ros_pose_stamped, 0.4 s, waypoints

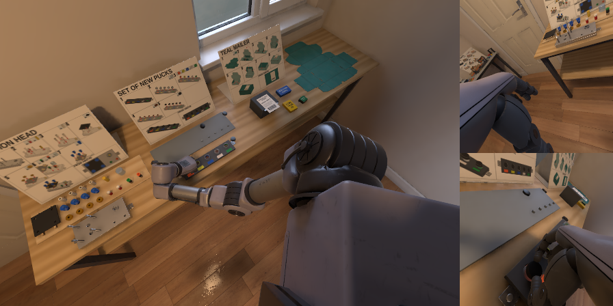R 459 -330 19, 2 2 -100, -41 -91 -2, 12, tips 12 27 108, 22 64 109, 5 45 63, -12 43 56, -28 40 51. L 322 309 187, 0 0 -100, -100 0 0, 96, tips 15 12 123, 26 -105 124, 5 -106 125, -16 -106 122, -40 -102 103. Base. Camera 176 -61 865, 11 -43 -89, -97 -25 0
right_pose: {position: {x: 0.4590, y: -0.3301, z: 0.0188}, orientation: {x: -0.978, y: 0.210, z: -0.008, w: 0.010}}
right_gripper: {position: 0.0119}
right_thumb: {thumb_x: 0.0122, thumb_y: 0.0275, thumb_z: 0.1076}
right_index: {index_x: 0.0224, index_y: 0.0640, index_z: 0.1089}
right_middle: {middle_x: 0.0050, middle_y: 0.0447, middle_z: 0.0630}
right_ring: {ring_x: -0.0118, ring_y: 0.0431, ring_z: 0.0565}
right_little: {little_x: -0.0277, little_y: 0.0398, little_z: 0.0514}
left_pose: {position: {x: 0.3216, y: 0.3092, z: 0.1870}, orientation: {x: -0.707, y: 0.707, z: -0.001, w: 0.000}}
left_gripper: {position: 0.0960}
left_thumb: {thumb_x: 0.0150, thumb_y: 0.0120, thumb_z: 0.1231}
left_index: {index_x: 0.0259, index_y: -0.1054, index_z: 0.1244}
left_middle: {middle_x: 0.0050, middle_y: -0.1062, middle_z: 0.1253}
left_ring: {ring_x: -0.0161, ring_y: -0.1064, ring_z: 0.1217}
left_little: {little_x: -0.0397, little_y: -0.1020, little_z: 0.1032}
base: {forward: 0.0000, left: 0.0000, turn_left: 0.000}

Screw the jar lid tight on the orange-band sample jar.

right_pose: {position: {x: 0.4587, y: -0.3290, z: 0.0181}, orientation: {x: -0.978, y: 0.210, z: -0.003, w: 0.011}}
right_gripper: {position: 0.0000}
right_thumb: {thumb_x: 0.0144, thumb_y: 0.0325, thumb_z: 0.1067}
right_index: {index_x: 0.0225, index_y: 0.0580, index_z: 0.1071}
right_middle: {middle_x: 0.0050, middle_y: 0.0454, middle_z: 0.0623}
right_ring: {ring_x: -0.0118, ring_y: 0.0431, ring_z: 0.0557}
right_little: {little_x: -0.0276, little_y: 0.0405, little_z: 0.0507}
left_pose: {position: {x: 0.3203, y: 0.3099, z: 0.1867}, orientation: {x: -0.707, y: 0.707, z: 0.000, w: 0.000}}
left_thumb: {thumb_x: 0.0150, thumb_y: 0.0119, thumb_z: 0.1231}
base: {forward: 0.0001, left: 0.0000, turn_left: 0.000}
